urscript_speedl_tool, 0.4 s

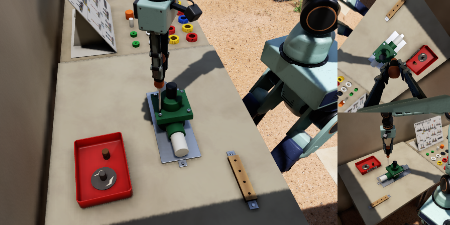R -18 444 559, 0 100 1, -30 1 -95, 29. Base. Camera 717, 0 74 67, 100 -1 0

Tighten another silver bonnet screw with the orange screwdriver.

speedl(in_tool([0.003, 0.000, 0.006, -0.02, -0.01, -0.02]), a=5)
rq_move(255)
set_base([0.000, 0.000, 0.000])
